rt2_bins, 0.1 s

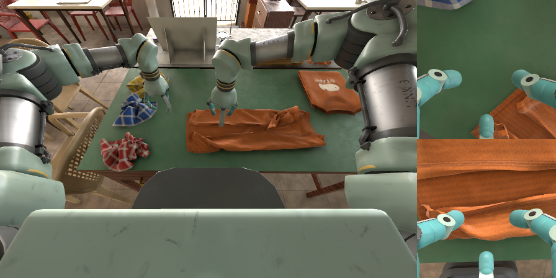R 485 -53 939, 1 1 -100, -55 -83 -1, 57, tips 0 -36 147, 32 18 147, -32 18 147. L 564 211 920, 0 1 -100, 96 -27 -1, 63, tips 0 40 147, 34 -20 147, -34 -20 147. Base. Head 0 58. Camera 96 1 1387, 53 0 -85, 0 -100 0

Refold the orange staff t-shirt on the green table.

0 121 139 123 128 128 138 150 128 127 128 128 128 128 127 129 128 132 120 126 129 128 125 142 128 128 128 128 128 128 128 128 128 128 128 128 128 128
